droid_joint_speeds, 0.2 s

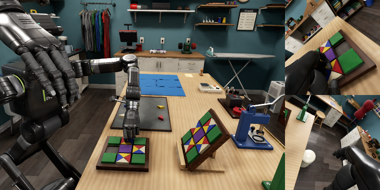R joints 126 45 -76 55 -99 97 -171, 556 -398 417, 0 0 -100, 100 0 0, 96, tips 15 -12 123, 21 106 124, 4 106 125, -13 107 122, -28 104 102. L joints 101 32 -110 97 101 -33 -9, 494 16 26, 3 -5 -100, -37 93 -6, 15, tips 17 -26 107, 18 -68 108, 6 -43 72, -10 -41 63, -22 -40 57. Torso joints 269. Camera 854 -631 540, -38 85 -36, 91 41 2

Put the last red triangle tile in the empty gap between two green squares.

[0.00, 0.00, 0.00, 0.00, 0.00, 0.00, 0.00, 0.00, 0.000, 0.000, 0.000, 0.000, 0.000, 0.000, 0.000, 0.000, 0.000, 0.000, 0.000, 0.000, 0.000, 0.000, 0.000, 0.05, 0.03, 0.00, 0.04, -0.01, -0.02, 0.07, 0.79, -0.005, 0.026, 0.000, -0.005, -0.029, -0.001, 0.000, 0.001, 0.009, 0.000, 0.003, 0.005, 0.000, 0.000, 0.000, 0.000]
